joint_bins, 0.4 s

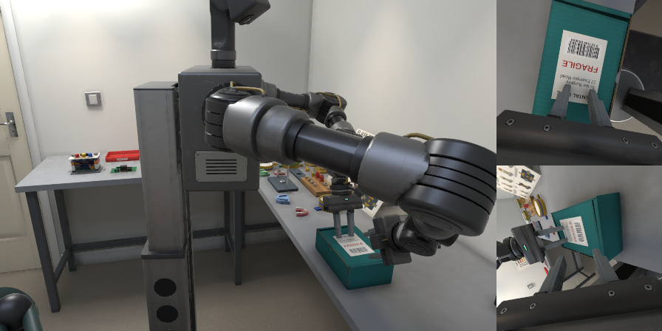R joints 87 48 -124 110 -16 20 -38, 441 -147 144, -11 78 -61, 10 -60 -79, 46. L joints 80 16 -108 111 -53 -20 96, 428 14 87, 6 -34 -94, -99 -15 -1, 30. Torso joints 811. Base. Camera 75 -910 624, 5 95 -32, 100 -5 0

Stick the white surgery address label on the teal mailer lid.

156 171 130 141 96 157 115 116 144 148 136 157 119 134 139 116 128 128 128 128
